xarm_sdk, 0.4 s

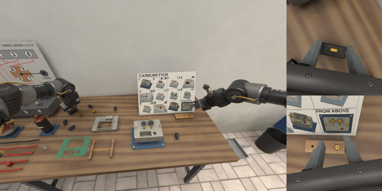R 688 -265 963, 53 25 -81, 42 -91 0, 38. L 626 604 898, 28 52 -81, 88 -47 0, 50. Base. Camera 135 10 1474, 77 9 -63, 12 -99 0
right.set_servo_cartesian([687.8, -265.2, 963.4, 179.9, -35.7, 24.9])
right.set_gripper_position(295)
left.set_servo_cartesian([625.5, 603.9, 897.6, 180.0, -35.9, 61.7])
left.set_gripper_position(384)
base.move(0.0, 0.0, 0.0)

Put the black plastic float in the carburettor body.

right.set_servo_cartesian([687.7, -265.1, 963.5, 179.9, -35.7, 24.9])
left.set_servo_cartesian([625.1, 603.8, 895.8, 180.1, -35.8, 61.5])
left.set_gripper_position(75)
